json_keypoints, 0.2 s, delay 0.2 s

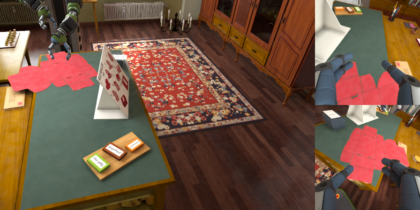R 381 88 212, 63 47 -62, 75 -59 30, 65, tips 0 -42 145, 12 41 147, -12 41 147. L 817 316 209, 74 20 -64, 34 -94 9, 66, tips 0 42 145, 12 -41 147, -12 -41 147. Base. Camera 2164 924 942, -79 0 -61, -5 100 6
{"right": {"points": [306.1, 31.3, 286.9, 349.6, 113.1, 199.5, 413.0, 62.5, 225.3], "thumb": [0.0, -41.6, 145.2], "index": [11.5, 40.6, 146.5], "middle": [-11.5, 40.6, 146.5]}, "left": {"points": [727.8, 291.1, 286.3, 831.1, 275.3, 213.3, 802.2, 355.9, 205.6], "thumb": [0.0, 41.7, 145.3], "index": [11.5, -41.5, 146.7], "middle": [-11.5, -41.5, 146.7]}, "base": [0.0, 0.0, 0.000]}

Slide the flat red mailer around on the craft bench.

{"right": {"points": [300.6, 31.3, 288.9, 344.4, 113.1, 201.6, 408.0, 62.4, 227.8], "thumb": [0.0, -42.0, 145.0], "index": [11.5, 41.4, 146.4], "middle": [-11.5, 41.4, 146.4]}, "left": {"points": [722.6, 291.8, 289.9, 826.3, 275.8, 217.4, 797.4, 356.8, 209.6], "thumb": [0.0, 41.7, 145.1], "index": [11.5, -40.9, 147.5], "middle": [-11.5, -40.9, 147.5]}, "base": [27.5, -16.8, -0.025]}
